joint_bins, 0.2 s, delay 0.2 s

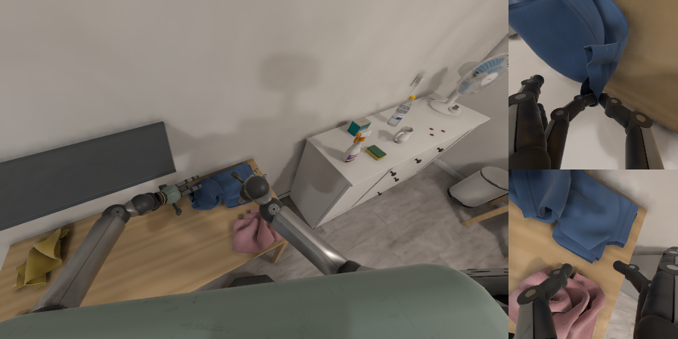R joints 8 10 -42 110 15 -83 69, 517 -18 151, 48 13 -87, 69 -66 28, 60, tips 0 -40 145, 23 100 131, 0 38 147, -23 103 129. L joints 3 36 -10 90 -40 -19 -5, 594 272 86, 63 -39 -67, -12 80 -58, 0, tips 0 16 145, 23 -78 145, 0 -1 145, -23 -85 143. Torso joints 864. Base. Head -6 52. Camera 131 -11 804, 61 -6 -79, -10 -99 0

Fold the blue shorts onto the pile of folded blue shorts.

125 127 132 129 127 129 125 122 128 128 128 128 128 128 128 128 128 128 128 128 129 127 127 129 128 126 128 0 128 128 128 128 128 128 128 128 128 128 128 128 128 108 161 146 128 128
